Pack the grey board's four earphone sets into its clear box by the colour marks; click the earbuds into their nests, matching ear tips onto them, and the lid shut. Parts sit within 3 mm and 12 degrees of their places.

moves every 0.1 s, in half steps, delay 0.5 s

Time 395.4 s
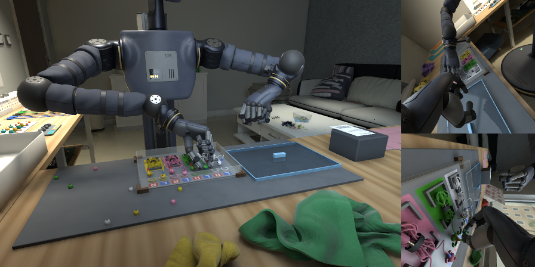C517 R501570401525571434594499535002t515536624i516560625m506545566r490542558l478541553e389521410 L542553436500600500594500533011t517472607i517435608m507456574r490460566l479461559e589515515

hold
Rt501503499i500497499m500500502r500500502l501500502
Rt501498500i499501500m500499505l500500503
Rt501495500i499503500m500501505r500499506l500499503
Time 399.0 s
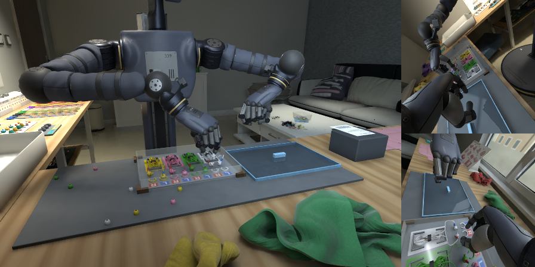C517 R504561407517597519590493457010t515529625i516564625m506543574r490540566l478539560e394515407 L542553436500600500594500533011t517472607i517435608m507456574r490460566l479461559e589515515

hold
hold
hold
hold
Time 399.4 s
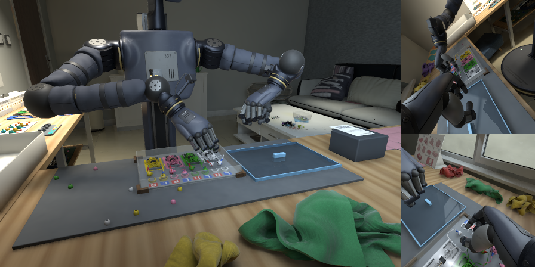C517 R505561410540588526557499418010t515529625i516564625m506543574r490540566l478539560e391526411 L542553436500600500594500533011t517472607i517435608m507456574r490460566l479461559e589515515

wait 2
R518512501500510500500
R537524501500520500500
R531534502500516500500e536524508
R513538501e514518508
R500540500e500518508
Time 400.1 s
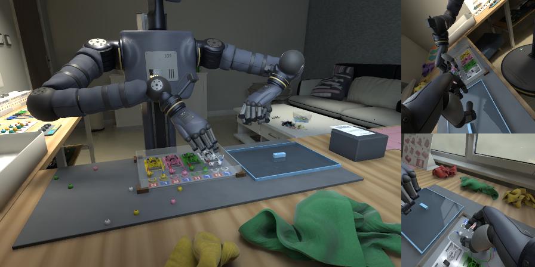C517 R506561410543587526550501414010t515529625i516564625m506543574r490540566l478539560e392529412 L542553436500600500594500533011t517472607i517435608m507456574r490460566l479461559e589515515

R499536501e498518509
R500520500e499510507
R501506501500502500500e500504503
R500500500
